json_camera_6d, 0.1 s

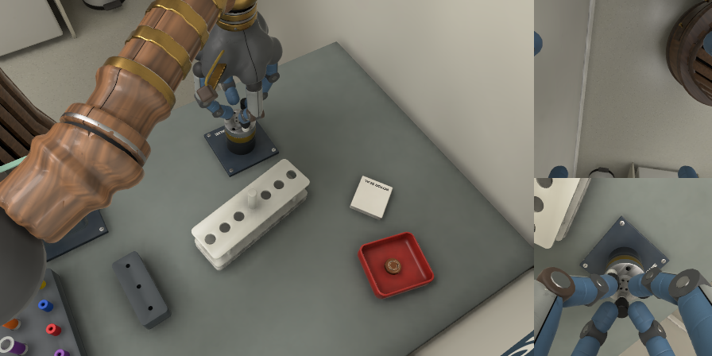R -48 -124 716, -3 50 86, -46 -77 44, 23, tips 0 -21 178, 21 0 178, 0 21 179, -21 0 179. L -176 -542 982, -2 51 86, -6 86 -51, 195, tips 0 110 179, 110 0 179, 0 -110 179, -110 0 179. Base. Camera 688, 2 -50 -86
{"right": {"position": [-0.048, -0.124, 0.716], "rotation": [-0.887, 0.385, -0.254, -0.461, -0.773, 0.437], "gripper": 0.023, "thumb": [0.000, -0.021, 0.178], "index": [0.021, 0.000, 0.178], "middle": [0.000, 0.021, 0.179], "ring": [-0.021, 0.000, 0.179]}, "left": {"position": [-0.176, -0.542, 0.982], "rotation": [0.998, 0.058, -0.016, -0.058, 0.857, -0.511], "gripper": 0.195, "thumb": [0.000, 0.110, 0.179], "index": [0.110, 0.000, 0.179], "middle": [0.000, -0.110, 0.179], "ring": [-0.110, 0.000, 0.179]}, "base": [0.000, 0.000, 0.000]}

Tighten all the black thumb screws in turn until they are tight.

{"right": {"position": [-0.048, -0.134, 0.721], "rotation": [-0.616, 0.672, -0.410, -0.787, -0.538, 0.301], "gripper": 0.023, "thumb": [0.000, -0.021, 0.179], "index": [0.021, 0.000, 0.178], "middle": [0.000, 0.021, 0.179], "ring": [-0.021, 0.000, 0.179]}, "left": {"position": [-0.177, -0.543, 0.982], "rotation": [0.998, 0.057, -0.017, -0.058, 0.858, -0.510], "gripper": 0.195, "thumb": [0.000, 0.110, 0.179], "index": [0.110, 0.000, 0.179], "middle": [0.000, -0.110, 0.179], "ring": [-0.110, 0.000, 0.179]}, "base": [0.000, 0.000, 0.000]}
